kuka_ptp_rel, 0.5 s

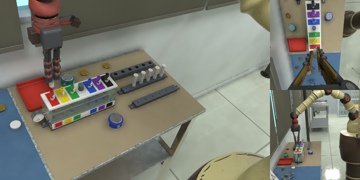R joints -30 30 22 75 0 53 -69, 612 343 235, 0 0 -100, -99 -16 0, 13. Torso joints 262. Camera 0 447 782, 59 -41 -69, -43 -89 16

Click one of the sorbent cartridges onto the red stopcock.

PTP_REL {A1 -0.17, A2 0.39, A3 -0.03, A4 -0.29, A5 -0.22, A6 0.16, A7 0.31}
GRIP(7.8)
